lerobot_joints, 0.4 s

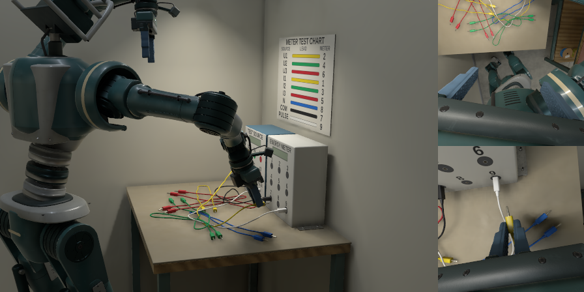R joints 45 87 -70 118 52 -60 73, 400 -438 86, 36 -18 -92, -48 -88 -1, 11. L joints 143 -4 -88 76 -33 92 -144, 256 -132 507, -8 -12 -99, -76 -63 14, 110. Torso joints 481. Base. Camera -770 -1243 520, 76 62 -19, 63 -77 1
{"right_j1.pos": 45.4, "right_j2.pos": 86.6, "right_j3.pos": -69.8, "right_j4.pos": 117.8, "right_j5.pos": 52.0, "right_j6.pos": -59.9, "right_j7.pos": 72.6, "right_grip.pos": 10, "left_j1.pos": 142.6, "left_j2.pos": -4.3, "left_j3.pos": -88.2, "left_j4.pos": 75.8, "left_j5.pos": -33.1, "left_j6.pos": 92.2, "left_j7.pos": -144.2, "left_grip.pos": 100, "t1.pos": 480.7, "forward.pos": 0.0, "left.pos": 0.0, "turn_left.pos": 0.0}

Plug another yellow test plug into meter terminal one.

{"right_j1.pos": 54.4, "right_j2.pos": 87.3, "right_j3.pos": -59.0, "right_j4.pos": 134.5, "right_j5.pos": 62.4, "right_j6.pos": -82.7, "right_j7.pos": 79.6, "right_grip.pos": 0, "left_j1.pos": 142.6, "left_j2.pos": -4.3, "left_j3.pos": -88.2, "left_j4.pos": 75.7, "left_j5.pos": -33.1, "left_j6.pos": 92.2, "left_j7.pos": -144.2, "left_grip.pos": 100, "t1.pos": 480.7, "forward.pos": 0.0, "left.pos": 0.0, "turn_left.pos": 0.0}
